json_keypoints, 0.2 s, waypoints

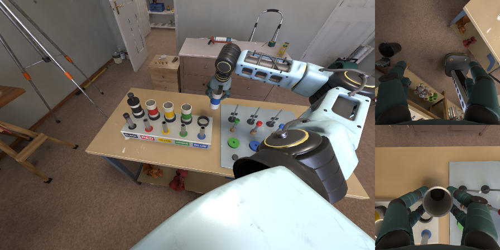R 438 -454 197, 27 -27 -92, -71 -71 0, 32, tips 19 -24 130, 19 24 131, -19 27 131, -19 -26 131. L 442 361 323, 0 0 -100, 0 -100 0, 112, tips 19 66 131, 19 -66 131, -19 -66 131, -19 66 131. Base. Head -35 52. Camera 114 -44 590, 50 -36 -79, -58 -81 0
{"right": {"points": [406.1, -421.6, 308.3, 456.6, -436.0, 197.3, 419.8, -472.7, 197.5], "thumb": [19.0, -23.7, 130.1], "index": [18.6, 24.4, 130.6], "middle": [-18.6, 26.8, 131.2], "ring": [-18.6, -26.3, 131.1]}, "left": {"points": [442.5, 360.5, 443.3, 442.2, 294.7, 323.3, 442.2, 426.4, 323.4], "thumb": [18.6, 66.1, 131.0], "index": [18.6, -66.1, 131.0], "middle": [-18.6, -66.1, 131.0], "ring": [-18.6, 66.1, 131.0]}, "base": [0.0, 0.0, 0.000], "head": [-0.619, 0.906]}

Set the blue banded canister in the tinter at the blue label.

{"right": {"points": [396.1, -367.7, 305.4, 440.1, -385.9, 193.7, 414.1, -412.2, 193.9], "thumb": [18.9, -10.0, 125.8], "index": [18.6, 2.4, 123.1], "middle": [-18.6, 1.7, 122.4], "ring": [-18.6, -1.3, 122.5]}, "left": {"points": [442.2, 360.9, 443.3, 442.1, 294.9, 323.3, 442.1, 426.6, 323.2]}}
